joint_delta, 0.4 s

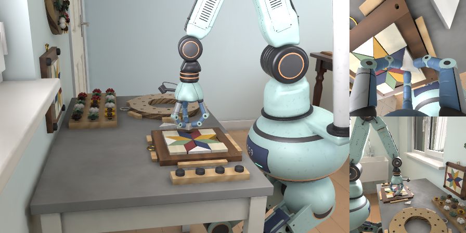R joints 9 4 143 5 22 141, 258 -45 47, 0 1 -100, -91 -42 0, 24, tips 0 -21 132, 19 10 133, -16 8 132. Torso joints 167. Base. Camera 597 993 443, -26 -91 -32, -96 27 1

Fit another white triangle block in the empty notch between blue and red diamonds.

R498505502494496522496t500501499i498499499m502499499 B500500500
